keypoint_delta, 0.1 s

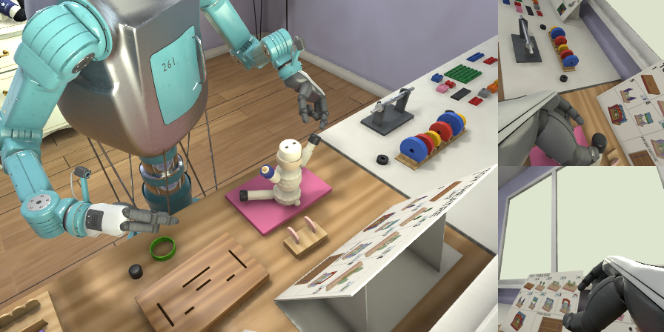R -162 505 401, 87 41 27, 48 -58 -66, 28, tips 15 17 124, 15 76 125, 6 43 74. L 156 524 723, 0 44 -90, -78 -56 -27, 27, tips 15 -18 124, 15 -76 125, 7 -43 74. Base. Camera 1460, -1 68 73, 100 2 0

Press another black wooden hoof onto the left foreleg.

R483522493477518514483529524t500500500m500500500 L500500500504503501497498499t500500500i500500500m500500500 B500500500
